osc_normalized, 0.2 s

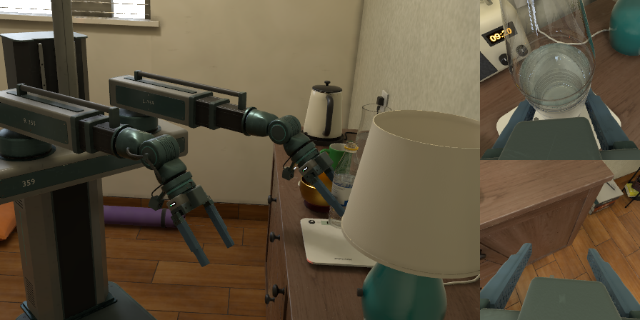R 654 -20 895, 62 15 -77, 24 -97 0, 80. L 735 321 926, 75 17 -64, 22 -98 0, 60. Camera 1320 -613 1446, -67 65 -36, 68 73 5

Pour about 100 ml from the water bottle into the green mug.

[0.000, 0.000, 0.000, 0.000, 0.000, 0.000, -1.00, 0.000, 0.000, 0.000, 0.000, 0.000, 0.000, -0.40]
